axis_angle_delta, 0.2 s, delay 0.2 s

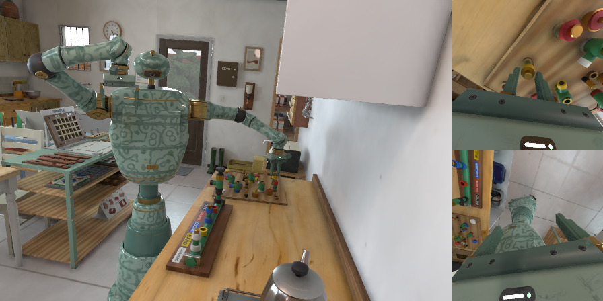R 316 -147 471, 0 0 -100, 0 -100 0, 110. L 133 710 81, 0 0 -100, 6 -100 0, 32. Base. Camera 1489 -152 619, -90 36 -26, 35 93 8

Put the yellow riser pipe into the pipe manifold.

right position: 0.0 0.0 0.0
left position: 0.1 0.1 0.0; gripper: 0.0
base: 0.0 0.0 0.0
